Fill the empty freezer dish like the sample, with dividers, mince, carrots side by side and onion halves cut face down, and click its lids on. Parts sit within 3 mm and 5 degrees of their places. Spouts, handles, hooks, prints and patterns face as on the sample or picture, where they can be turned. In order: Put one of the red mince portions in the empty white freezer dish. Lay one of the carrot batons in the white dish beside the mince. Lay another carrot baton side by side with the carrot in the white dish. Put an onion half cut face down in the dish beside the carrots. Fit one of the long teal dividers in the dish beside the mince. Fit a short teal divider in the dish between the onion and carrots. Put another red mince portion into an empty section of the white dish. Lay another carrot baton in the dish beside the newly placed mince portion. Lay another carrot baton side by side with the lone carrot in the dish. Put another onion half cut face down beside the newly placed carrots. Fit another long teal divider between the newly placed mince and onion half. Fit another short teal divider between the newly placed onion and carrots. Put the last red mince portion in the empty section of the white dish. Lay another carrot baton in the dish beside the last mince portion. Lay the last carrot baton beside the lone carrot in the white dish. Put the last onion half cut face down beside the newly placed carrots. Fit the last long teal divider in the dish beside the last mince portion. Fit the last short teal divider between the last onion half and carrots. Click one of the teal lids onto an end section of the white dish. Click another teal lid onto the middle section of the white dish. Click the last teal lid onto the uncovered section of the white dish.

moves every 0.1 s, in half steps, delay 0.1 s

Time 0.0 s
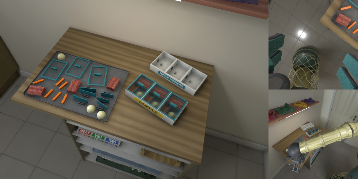C554 R339654382500600501600500501112e392565279

hold
R498514499
R500536500
R500562500
R500580500
R498590499
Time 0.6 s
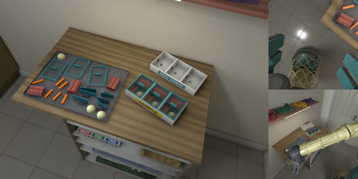C554 R339664382500600500600500501112e391566281

R500594500
R501594498
R501590498
R501580498
R500566500
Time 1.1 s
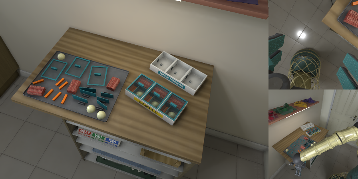C554 R339689382500600500600500501112e388572288

R500540500
R498516499
hold
hold
hold
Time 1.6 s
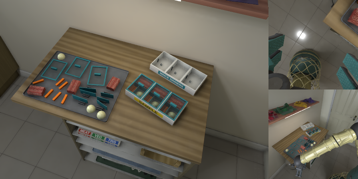C554 R338696382500600501600500501112e386575292

Re526502512
R501500498e555508525
Re569512533
Re571518536
Re571522536
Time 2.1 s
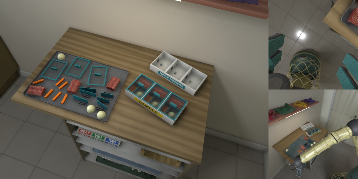C554 R339696382500600501600500501112e395576296

Re570526538
Re570530538
R500500500e569536540
Re569542540
R498500499e567546541
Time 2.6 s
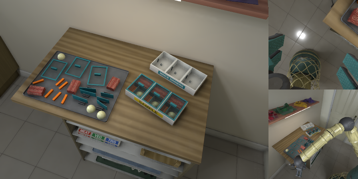C554 R339696382500600501600500501112e413583306

Re565550540
Re560554540
Re555554537
hold
Re511514508
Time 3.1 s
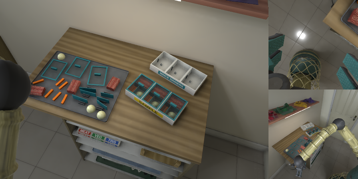C554 R339696382500600501600500501112e430597317

hold
R498498499
hold
hold
B500500495
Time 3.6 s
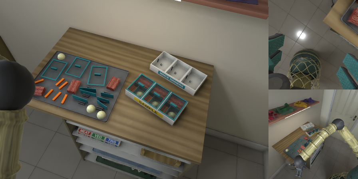C554 R339696382500600501600500500112e431598318

B500500486
B500500476
R505498498 B500500466
B500500456
B500500449
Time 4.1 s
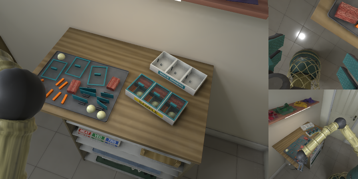C554 R354696383501600501600500492112e439598312

B500500441
R500500500 B500500434
R503500499 B500500429
B500500424
B500500421
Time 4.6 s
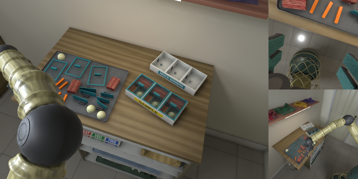C554 R398696378501600501595500469112e463598291

B500500420
B500500418
B500500419
B500500422
B500500425
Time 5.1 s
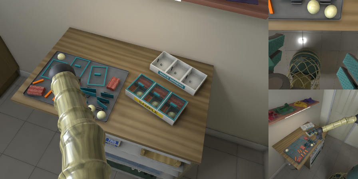C554 R450696357501600501581500442112e486598254

B500500429
B500500434
B500500441
B500500449
R496500503 B500500457
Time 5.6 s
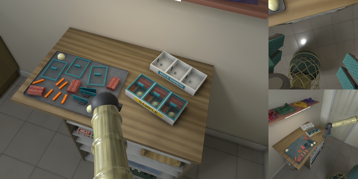C554 R486696329501600501565500424112e496598220

B500500467
B500500477
B500500486
R498500504 B501500495
B507500500
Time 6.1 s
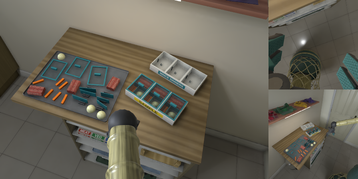C554 R497696316501600500557500418112e497598204

R498500504 B516500501
B525500500
B534500500
B542500500
B549500500
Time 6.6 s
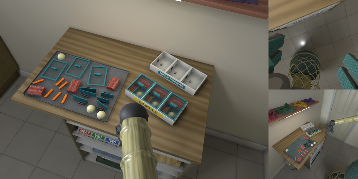C554 R507696324501600500557500418112e505598210

B554500500
B560500500
B563500500
B565500499
B565500499
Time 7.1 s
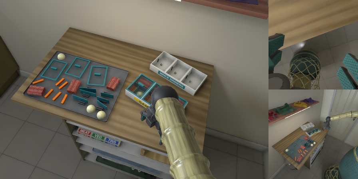C554 R533696342501600500557500418112e530598227

B564500500
B561500500
B558500499
B551500499
B544500500
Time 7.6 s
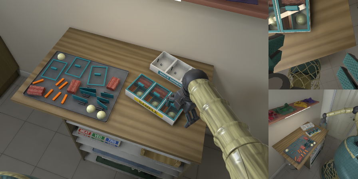C554 R560697360501600500557500418112e557598246

B538500500
B529500500
B520500500
B510500500
B503500503
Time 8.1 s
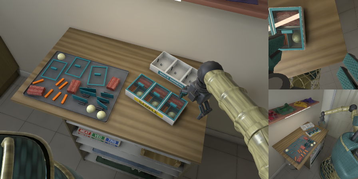C554 R574697369501600500557500418112e572598256

B500500511
B499500523
B499500534
R496500503 B500500544
R496498503 B500500553
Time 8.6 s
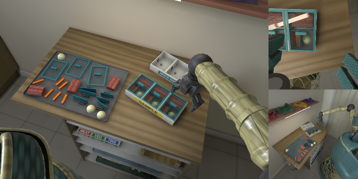C554 R564696380501600500563500422112e572598265

R498500504 B499500561
B499500569
B500500575
R497500501 B500500577
R497500501500498500500 B500500580
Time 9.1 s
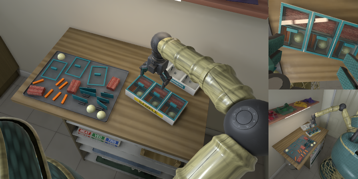C554 R528696408501600500580500440112e565598297

B500500579
R498498499500500500500 B500500577
B500500575
B500500569
B500500563
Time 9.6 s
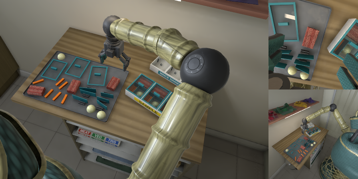C554 R479696429501600500594500466112e546598334

B500500555
R503498499 B500500547
B500500536
R503500499 B500500526
B500500515
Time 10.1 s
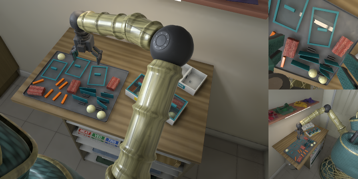C554 R447696434501600500599499483112e528598354

R503500499
hold
hold
hold
hold
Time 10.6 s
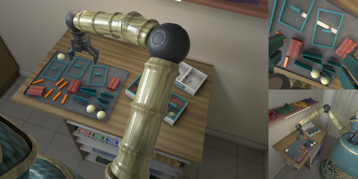C554 R444696435500600501599500485112e525598357

R511486497500502500460
R528472495500506500460
R553470490500512500460
R572480484500516500466e553488465
R592488482500516500500e568492459
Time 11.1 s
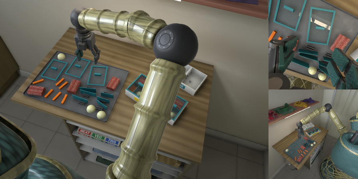C554 R452692433500600501598500479067e529595353

R600496479498516499500e569494456
R595498481498518499500e561496458
R581498485498516499500
R563500489498512499500
R546500491500508500500
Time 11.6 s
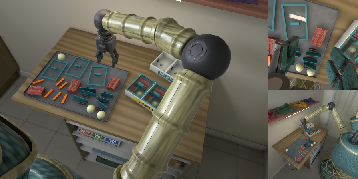C554 R476691428500600500594500465067e546594342

R523500494500504500500
hold
hold
hold
hold
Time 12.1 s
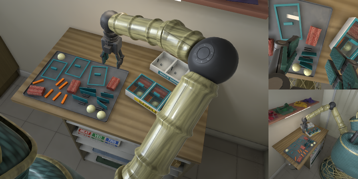C554 R481691428500600500593500462067e550593338

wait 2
R498498499
hold
R497498501
R500500500
R500500500
